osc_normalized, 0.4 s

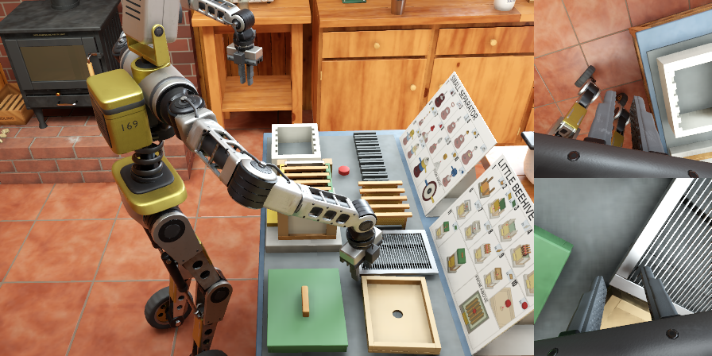R 326 -583 852, 14 4 -99, 96 24 14, 40. L 400 160 1054, 0 0 -100, 50 -86 0, 18. Base. Camera -314 -1277 1877, 38 69 -61, 87 -50 -4

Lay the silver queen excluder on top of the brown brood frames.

[-0.004, 0.002, -0.007, 0.000, -0.009, 0.000, 1.00, 0.000, 0.000, 0.000, 0.000, 0.000, 0.000, 0.67, 0.000, 0.000, 0.000]
